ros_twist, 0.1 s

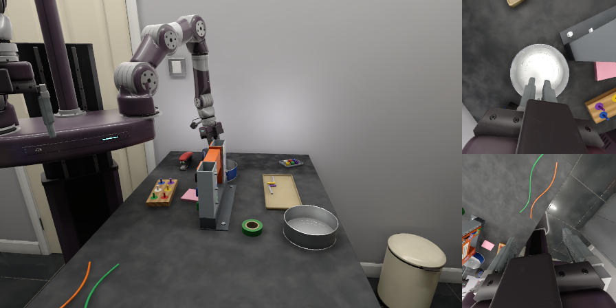R 329 -110 370, 0 0 -100, 0 -100 0, 94. L -7 509 105, 24 11 -96, 26 -96 -4, 18. Base. Camera 927 -55 501, -77 53 -35, 57 82 -1

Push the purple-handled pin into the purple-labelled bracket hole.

right_twist: {linear: {x: 0.004, y: -0.001, z: -0.001}, angular: {x: 0.00, y: 0.00, z: 0.00}}
right_gripper: {position: 0.094}
left_twist: {linear: {x: 0.216, y: 0.148, z: -0.030}, angular: {x: -0.06, y: 0.06, z: -0.94}}
left_gripper: {position: 0.018}
cmd_vel: {linear: {x: 0.000, y: 0.000}, angular: {z: 0.00}}
